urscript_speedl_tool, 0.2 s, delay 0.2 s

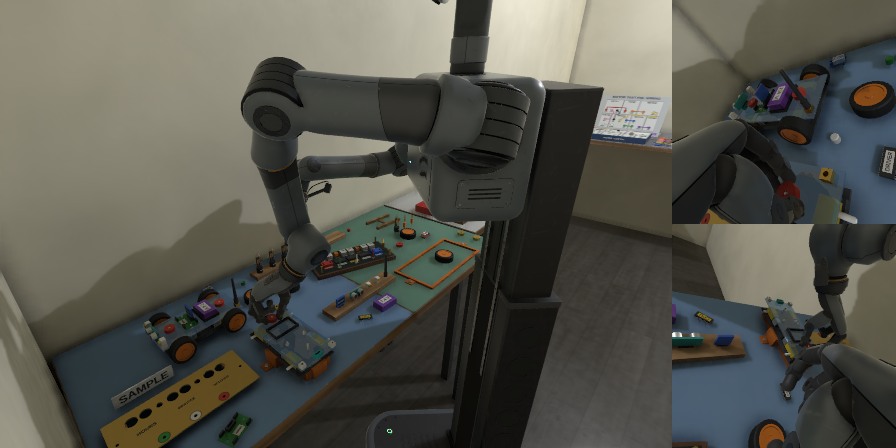R -117 511 931, 0 100 -1, -10 -1 -99, 31, tips 17 14 109, 27 79 110, 6 44 75, -13 40 67. L -174 565 703, 0 100 1, 100 0 3, 13, tips 20 -32 123, 25 -63 124, 6 -61 124, -14 -43 56. Base. Camera 632, -1 42 91, 100 4 0

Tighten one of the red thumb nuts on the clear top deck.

speedl(in_tool([0.000, 0.000, 0.000, 0.00, 0.00, 0.00]), a=5) # right
rq_move(172) # right
set_thumb([0.000, 0.000, 0.000]) # right
set_index([0.000, 0.000, 0.000]) # right
set_middle([0.000, 0.000, 0.000]) # right
set_ring([0.000, 0.000, 0.000]) # right
speedl(in_tool([-0.001, 0.002, 0.000, -0.01, -0.02, -0.06]), a=5) # left
rq_move(255) # left
set_thumb([0.000, 0.000, 0.000]) # left
set_index([0.000, 0.000, 0.000]) # left
set_middle([0.000, 0.000, 0.000]) # left
set_ring([0.000, 0.000, 0.000]) # left
set_base([0.000, 0.000, 0.00])
